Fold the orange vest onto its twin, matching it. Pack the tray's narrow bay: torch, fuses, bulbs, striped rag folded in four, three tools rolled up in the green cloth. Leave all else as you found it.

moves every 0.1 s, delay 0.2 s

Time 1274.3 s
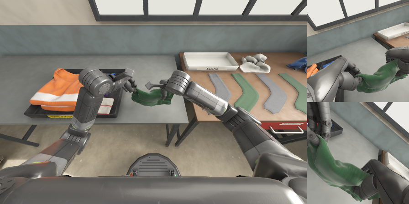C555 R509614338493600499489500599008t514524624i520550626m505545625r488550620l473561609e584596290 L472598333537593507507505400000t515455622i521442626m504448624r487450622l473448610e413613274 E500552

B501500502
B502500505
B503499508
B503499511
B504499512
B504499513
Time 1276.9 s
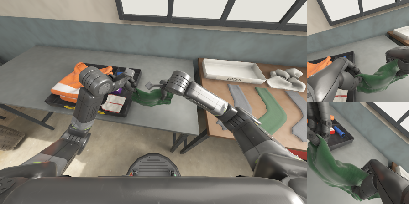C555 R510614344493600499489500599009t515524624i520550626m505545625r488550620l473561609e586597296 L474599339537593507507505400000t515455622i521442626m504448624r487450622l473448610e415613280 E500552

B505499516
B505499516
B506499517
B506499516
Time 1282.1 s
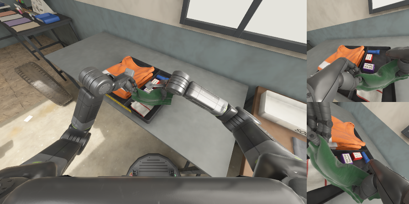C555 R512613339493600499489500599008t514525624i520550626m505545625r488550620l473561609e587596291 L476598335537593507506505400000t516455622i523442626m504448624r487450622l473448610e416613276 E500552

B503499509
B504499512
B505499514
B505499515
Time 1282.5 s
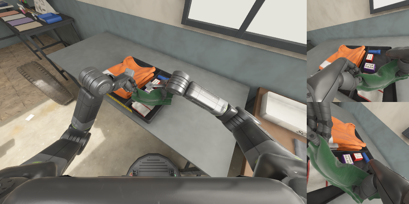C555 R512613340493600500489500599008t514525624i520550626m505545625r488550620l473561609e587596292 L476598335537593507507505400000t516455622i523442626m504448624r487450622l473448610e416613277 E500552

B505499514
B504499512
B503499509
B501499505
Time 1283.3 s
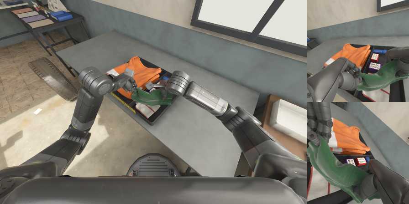C555 R518616344493600499490500600008t514525624i520550626m505545625r488550620l473561609e592599295 L482601340537593507506505400000t516455622i523442626m504448624r487450622l473448610e422616281 E500552

R501498501500499500500 L501499499
R503498502500498500500 L503498499500499500500
R505498504500497500500 L505498499500498500500
R506498506500495500500 L507498500500497500500
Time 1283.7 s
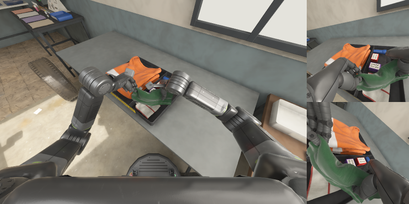C555 R518616344493600499489500599008t514525624i520550626m505545625r488550620l473561609e593599295 L482601340537593507506505400000t516455622i523442626m504448624r487450622l473448610e422616282 E500552

R507498508500494500500 L509499500500496500500
R508498510500493501500 L511499500501495500500
R509498510500492501500 L511499499501495500500
R509498511499492500500 L512498499500495500500
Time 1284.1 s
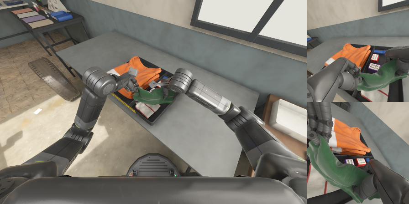C555 R520616347494600499483500598008t514525624i520550626m505545625r488550620l473561609e596597295 L484601341537593508510505401000t516455622i523442626m504448624r487450622l473448610e425616284 E500552

R508498511499492500500 L512498500500496500500
R508498511499492500500 L511499501500496500500t506464476
R508498511499492500500 L511499501500495500500
R507497511500492500500 L511499501500495500500
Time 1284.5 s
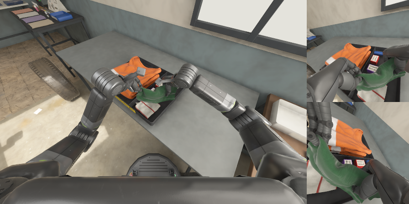C555 R524616352494600497472501596008t514525624i520550626m505545625r488550620l473561609e599595294 L489600341536593511517505402000t516455622i523442626m504448624r487450622l473448610e430616286 E500552

R507498511500492500500 L511499500500496500500e508497506
R507498510499491500500 L511499501500496500500e505495507
R507498510499491499500 L511499501501496500500e504494509
R507498510499492499500 L511499501500496500500e504494509
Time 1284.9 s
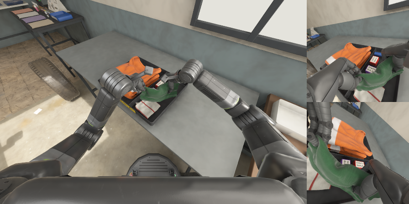C555 R527616357494600495461502592008t514525624i520550626m505545625r488550620l473561609e601593294 L493601342535593513523505403000t516455622i523442626m504448624r487450622l473448610e434615288 E500552

R506498510499492499500 L510499501500496500500e504494509
R505497511499492500500 L510499501500496500500e504493508
R505498510499492500500 L510500501500496500500e504494508
R505498510499492499500 L510499501500497500500e504493508
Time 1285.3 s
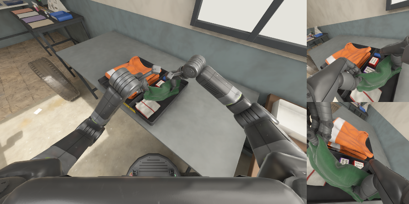C555 R530616361496600493450504587008t515525624i520550626m505545625r488550620l473561609e601591296 L498601343534593515528505404000t516455622i523442626m504448624r487450622l473448610e436612292 E500552

R504498509498492499500 L510500501500497500500e504493508
R503499510498492499500 L510500501500497500500e504493508
R503500510498492498500 L510500501500496500500e505493508
R503499510498492498500 L510499502e505493508
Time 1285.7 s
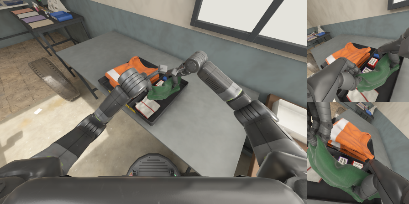C555 R532617365498599490441507581008t515525624i520550626m505545625r488550620l473561609e600589298 L502601344533593517533505406000t516454622i523442626m504448624r487450622l473448610e437609295 E500552

R503499509498492498500 L510500502500497499500r500501500e504493507
R502499508498492498500 L509500501500497499500e503493507
R502499507499493498500 L508500501500497500500e503493507
R501499506499494498500 L506500500e502493506
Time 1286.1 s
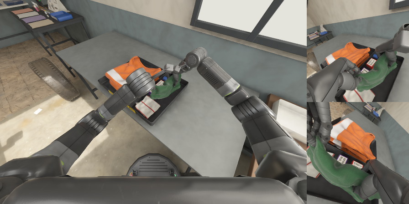C555 R533617369502599487433511573008t514525624i520550626m505545625r488550620l473561609e596586301 L506602345533593518537505407000t516454622i523442626m504448624r487450622l473448610e439606298 E500552

R501499504499496499500 L504499500500499500500e500493506
R500498503499497499500 L503499500e498494505
Le498496503
hold
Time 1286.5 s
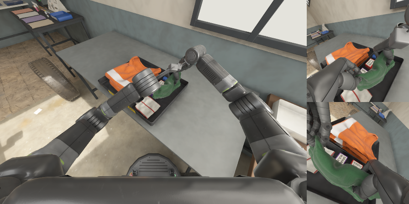C555 R534618372505599486428513568008t513525624i520550626m505545625r488550620l473561609e595585302 L509602345532593519539505408000t516454622i523442626m504448624r487451622l473448610e440604299 E500552

hold
hold
hold
hold
hold
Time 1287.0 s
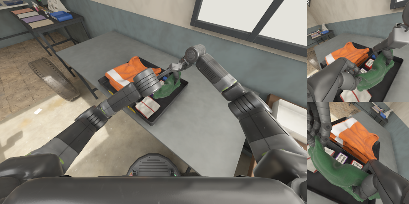C555 R534618372505599486427514567008t513525624i520550626m505545625r488550620l473561609e594584303 L509602345533593519539505408000t516454622i523442626m504448624r487451622l473448610e439603300 E500552

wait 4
L499499499
R499497499
hold
hold
hold
R499499499501500501500 L499500499e497498502
R498499500501500502500 L499501499501499500500e495495503
R499501500502500503500 L499501499e494494504
R498501500503500504500 L499501498e494494503
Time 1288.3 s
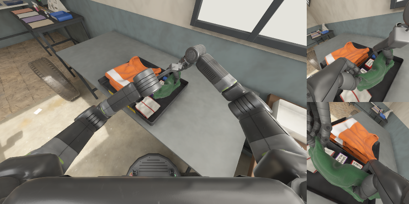C555 R534618372505599486427513567008t513525624i520550626m505545625r488550620l473561609e594585303 L509602345533593519539505408000t516454622i523442626m504448624r487451622l473448610e439603300 E500552

R498503499505500505500 L500503498e494495503
R498503500506500505500 L500504498e494495502
R499505499506500506500 L500506498e494496502
R498505500506500506500 L500506499e494496501
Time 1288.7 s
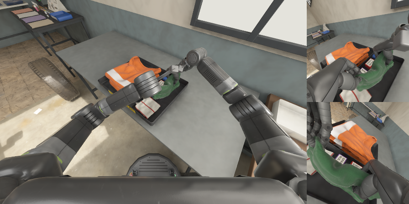C555 R533619373499600491427505568008t513525624i520550626m505545625r488550620l473561609e596587301 L509604345532593520540506409000t516454622i523442626m504448624r487451622l473448610e437601302 E500552

R498506500505500506500 L500507499e496499500
R498505500505500506500 L500506498e497501498
R499507500506500506500 L500507498
R498507500506500506500 L500507498
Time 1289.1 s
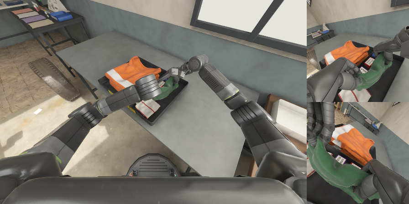C555 R532623373490599500427493568008t513525624i520550626m505545625r488550620l473561609e599592296 L509607345532593520540506409000t516454622i523442626m504448624r487451622l473448610e434600302 E500552

R498507499505500506500 L500508498
R499507499505500506500 L500508498
R499508500505500505500 L500509498
R499507500504500504500 L500508498
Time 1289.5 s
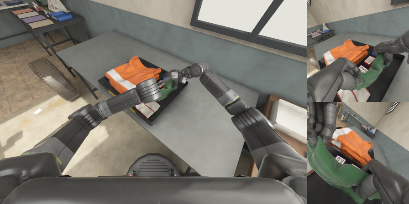C555 R531626374482598507428482567008t513525624i520550626m505545625r488550620l473561609e600597292 L510611345532593520540506409000t516454622i523442626m504448624r487451622l473448610e434602301 E500552

R499506500503500504500 L500507498
R499505499503500503500 L500505498
R499503499502500502500 L501504498
R498502499502500501500 L500502498
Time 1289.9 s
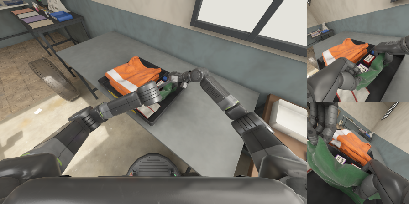C555 R531629374477597511429475566008t513525624i520550626m505545625r488550620l473561609e601599289 L510614344532593520540506409000t516454622i523442626m504448624r487451622l473448610e433603300 E500552

R499500500501500501500 L500501499
hold
hold
hold
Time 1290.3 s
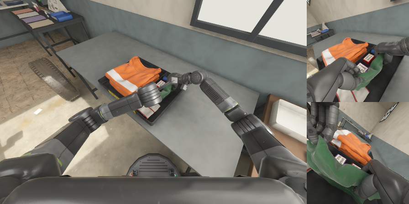C555 R531631375475596513429472565008t513525624i520550626m505545625r488550620l473561609e601601288 L510615344532593520540506409000t516454622i523442626m504448624r487451622l473448610e433604299 E500552

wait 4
R500499498 L500499498
L500500498
R501500497 L501501497
R502500497 L501502498
R503501497500500499500 L502503497
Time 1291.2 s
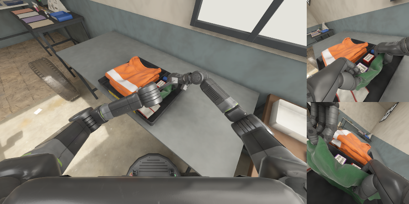C555 R531631374475596513429472565008t513525624i520550626m505545625r488550620l473561609e601601288 L511615344532593520540506409000t516454622i523442626m504448624r487451622l473448610e434604299 E500552

R503501497499500499500 L502503497
R503501497 L503503497
R503501497499500499500 L503503498
R504501497499500498500 L502503497
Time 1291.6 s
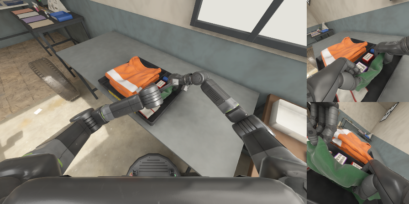C555 R532632374476596513429473565008t513525624i520550626m505545625r488550620l473561609e602601287 L512617343532593520540506409000t516454622i523442626m504448624r487451622l473448610e434605298 E500552

R504500497499500498500 L502503497
R503500497498500498500 L502503498
R503500497498500498500 L503503498
R503501498498500497500 L503503498
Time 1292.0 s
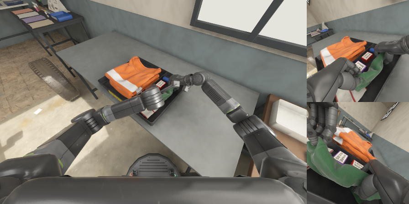C555 R534633373477597511429476566008t513525624i520550626m505545625r488550620l473561609e603601287 L513619343532593520540506408000t516454622i523442626m504448624r487451622l473448610e435606298 E500552

R504500498498500497500 L502503498
R503500498498500497500 L501502499
R502499498498500498500 L501501499
R500499498498500499500 L501500499
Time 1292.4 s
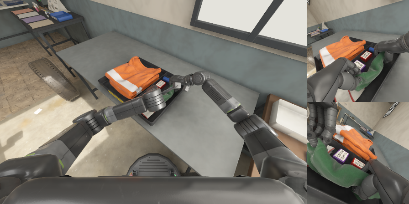C555 R536634372480598509428479566008t513525624i520550626m505545625r488550620l473561609e603600287 L514620342532593520540506409000t516454622i523442626m504448624r487451622l473448610e436606297 E500552

R500498499499500499500 L500500498
hold
L499499499
hold
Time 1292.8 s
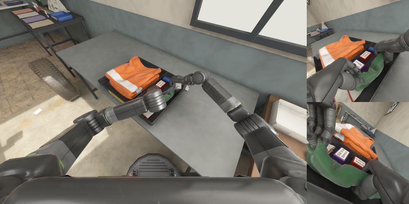C555 R537635372483598507427483567008t513525624i520550626m505545625r488550620l473561609e603599288 L515621342532593520540506408000t516454622i523442626m504448624r487451622l473448610e437607297 E500552

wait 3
R500498498499500499500 L500499499
L500500499
R501499498498500498500 L501501498
R501500498498500498500 L501502498e500499502
R502500498497500497500 L501502498
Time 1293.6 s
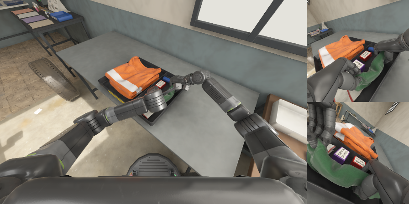C555 R537635372483598506427484567008t513525624i520550626m505545625r488550620l473561609e603599288 L515621342532593520540506408000t516454622i523442626m504448624r487451622l473448610e437607297 E500552

R502500498497500497500 L501502499
R502499498497500496500 L501503498
R501500498497500496500 L502504498499500500500
R501500499496500496500 L501503498
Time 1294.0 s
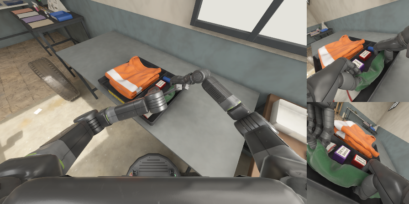C555 R538635371487599502427489567007t513525624i520550626m505545625r488550620l473561609e603598289 L516622342532593520540506409000t516454622i523442626m504448624r487451622l473448610e437606298 E500552

R501500499496500496500 L501503499
R501500499496500496500 L501503499
R501500498496500496500 L501503499
R501500498496500496500 L501502498
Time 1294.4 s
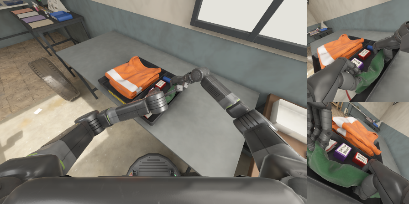C555 R539636370493600497426497568007t513525624i520550626m505545625r488550620l473561609e601596291 L517624342532593519540505408000t516454622i523442626m504448624r487451622l473448610e438607297 E500552

R500500499496500495500 L501503498
R500500500496500495500 L501503499
R500500500496500496500 L500503499
R500500499497500497500
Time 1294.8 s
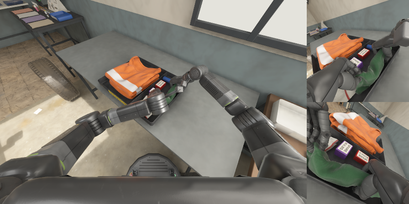C555 R540637370499600491426505568007t513525624i520550626m505545625r488550620l473561609e599595294 L518626341532593519540505408000t516454622i523442626m504448624r487451622l473448610e438608296 E500552

R499498499498499497500 L499501499
R499499499498499497500
L499500499
hold
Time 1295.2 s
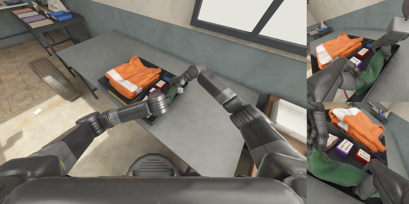C555 R540638370503599488427510567007t513525624i520550626m505545625r488550620l473561609e598594295 L518626341532593519540505408000t516454622i523442626m504448624r487451622l473448610e438608296 E500552

hold
hold
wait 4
Rt504520495i500489495m500499498r500502501l500501500
Rt503511498i501502500m499510501r500510501l500506500
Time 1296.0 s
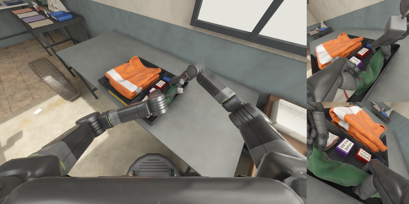C555 R540638370504599487426512567007t513525624i520550626m505545625r488550620l473561609e597594296 L518627341532593519540505408000t516454622i523442626m504448624r487451622l473448610e438608296 E500552

Rt502501500i501515500m499518501r500518501l500510500
R499498500500501500500t502497501i500518500m499520501r500514500l500511500
Rt502495501i500520498m500515500r500511500l500506500
R498498500i499516498m500511500r500506500l500504500
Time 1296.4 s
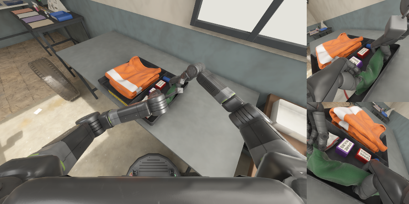C555 R540638370504599487427512567022t514524624i521561626m504561625r487566621l473571609e597594296 L518627341532593519540505408000t516454622i523442626m504448624r487451622l473448610e438608296 E500552

R498498500501500501500i499508499l500503500
R498498500t500500499i500500501
Rt500501500i500496501m500501500
R498498500 L500499499
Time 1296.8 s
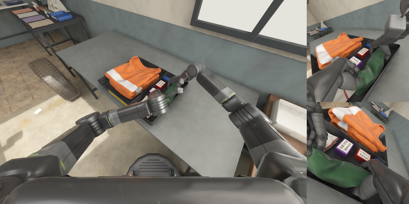C555 R540638370503599487427511567037t515522624i521575625m504572625r487572621l473574609e598594296 L518627341532593519540505408000t516454622i523442626m504448624r487451622l473448610e438608296 E500552

Rt500506499i500499500m500499500r500497500l500497500
Rt500513497i500497499m500496499r500496500l500496500
R499498500t501513497i500496499l500496500
Rt500507499i500499500m500498500
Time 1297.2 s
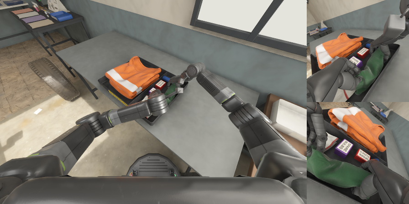C555 R540637371503599487427511568033t515524624i521572625m504571625r487570621l473573609e597594296 L518627342532593519540505408000t516454622i523442626m504448624r487451622l473448610e438608296 E500552

Rt500503500r500498500l500497500
Rt500502500r500497500
Rt500502500r500497500
Rt500501500l500498500
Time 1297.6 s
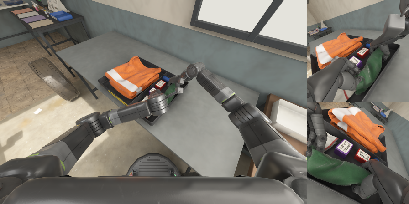C555 R540637371503599487427511567027t515528624i521571625m504569625r487568622l473570609e597594296 L518627341532593519540505408000t516454622i523442626m504448624r487451622l473448610e438608296 E500552

Ri500501500
Rt500501500
Rt500501500r500498500
hold
R499499499t500501500 L499499499
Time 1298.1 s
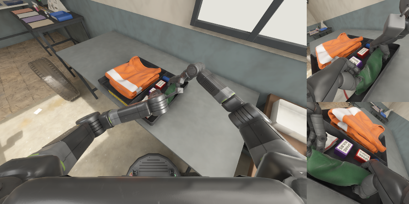C555 R540637371503599487427511567029t515526624i521572625m504569625r487567622l473568609e597594296 L518627341532593519540505408000t516454622i523442626m504448624r487451622l473448610e438608296 E500552

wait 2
Rt500499500i500501500m500501500r500500499l500501500
Rt500494500i500505500m500506500r500507500l500507501
Rt500488500i500509500m500512500r500512500l500511500
Rt500487500i500509500m500512500r500513500l500514499
Rr500510499l499511499
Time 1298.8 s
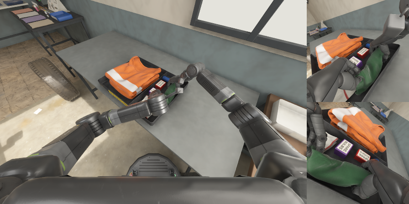C555 R540637371503599487427511567041t515520625i521577625m504575625r487573622l473573610e597594296 L518627341532593519540505408000t516454622i523442626m504448624r487451622l473448610e438608296 E500552

Rl500512499
Rl499512498
Rt501497500l498511498
hold
